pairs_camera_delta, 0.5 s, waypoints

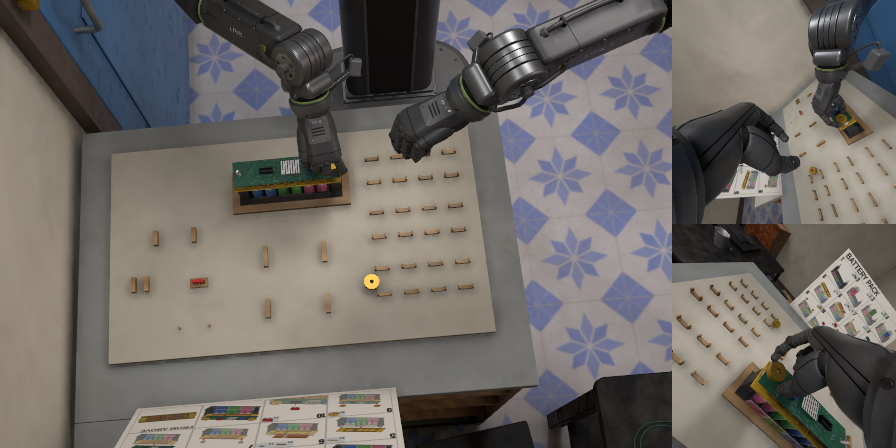R -9 -100 1355, 5 32 95, 20 92 -33, 11, tips 0 22 105, 27 55 106, 6 38 58, -8 35 52, -18 33 47. L 109 -111 1174, -7 44 89, 97 -19 16, 13, tips 12 -21 105, 13 -57 105, 6 -37 62, -8 -34 55, -18 -32 50. Base. Camera 1364, -6 -32 -95

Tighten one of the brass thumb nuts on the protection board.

R: grip=-11 thumb thumb_x=+11 thumb_y=+12 thumb_z=-1 index index_x=-6 index_y=-15 index_z=-4 middle middle_x=+0 middle_y=+0 middle_z=-1 ring ring_x=+0 ring_y=+0 ring_z=+0 little little_x=+0 little_y=+0 little_z=+0 | L: position x=+0 y=+0 z=+0 grip=-1 thumb thumb_x=+0 thumb_y=+0 thumb_z=+0 index index_x=+0 index_y=+0 index_z=+0 middle middle_x=+0 middle_y=+0 middle_z=+0 ring ring_x=+0 ring_y=+0 ring_z=-1 little little_x=+0 little_y=+0 little_z=+0 | base forward=+0 left=+0 turn_left=+0.0
